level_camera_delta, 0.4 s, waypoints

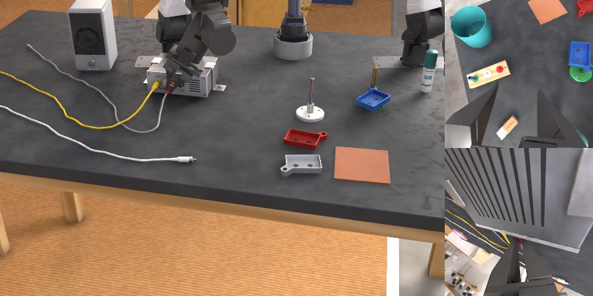R -123 611 1200, -52 84 -14, 85 49 -20, 10. L 490 553 1132, -25 83 -50, -71 20 68, 75. Camera 650, -1 54 84, 100 1 0

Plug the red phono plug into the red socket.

R501500502500501500490 L500500500
